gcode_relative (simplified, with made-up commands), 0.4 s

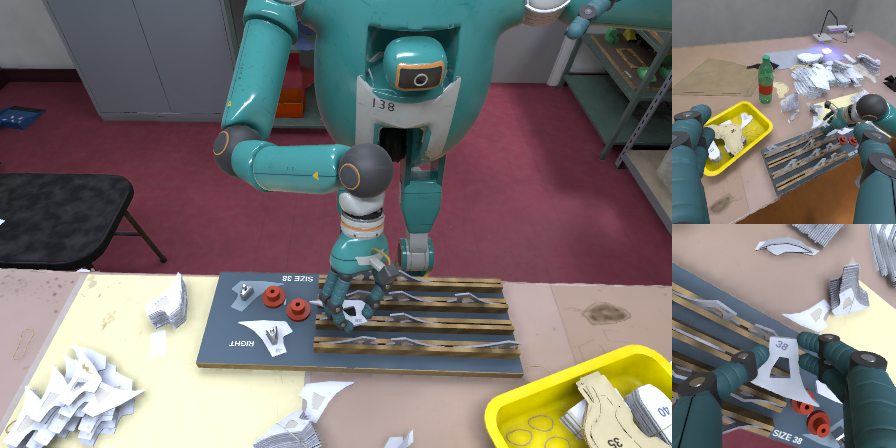R 544 -90 133, 37 -3 -93, 51 -83 23, 26, tips 0 -22 145, 12 20 147, -12 21 147. L 405 221 496, 76 -41 -50, -44 -90 7, 126, tips 0 75 145, 12 -74 147, -12 -74 147. Base. Camera 881 -97 716, -67 -4 -74, -5 100 -1

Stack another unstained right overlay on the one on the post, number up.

T1 G91 G1 X5.9 Y-85.1 Z-12.8 A0.1 B15.4 C-0.8 S23.0
